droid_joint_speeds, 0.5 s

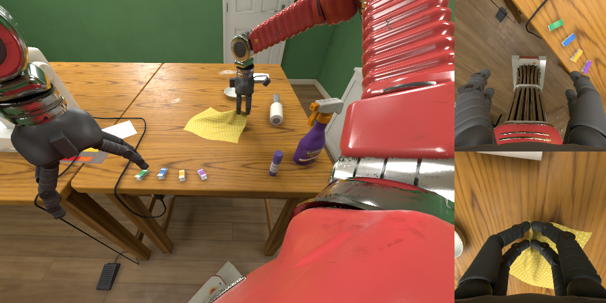R joints -33 127 9 91 -62 59 57, 491 -524 55, 3 -7 -100, -69 72 -7, 0, tips 18 -6 147, 18 9 147, -18 7 148, -18 -8 148. L joints 100 15 -77 106 -80 102 3, 399 -14 167, 0 0 -100, 0 -100 0, 126, tips 18 74 147, 18 -74 147, -18 -74 147, -18 74 147. Torso joints 416. Camera 94 -56 441, 50 -48 -72, -69 -72 0

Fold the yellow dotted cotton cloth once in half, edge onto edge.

[0.15, 0.24, -0.16, 0.35, -0.10, -0.16, 1.02, 1.00, 0.000, 0.003, -0.002, 0.000, -0.005, -0.004, 0.000, -0.004, -0.003, 0.000, 0.004, -0.003, 0.00, 0.00, 0.00, 0.00, 0.00, 0.00, 0.00, 0.00, 0.000, 0.000, 0.000, 0.000, 0.000, 0.000, 0.000, 0.000, 0.000, 0.000, 0.000, 0.000, 0.002]
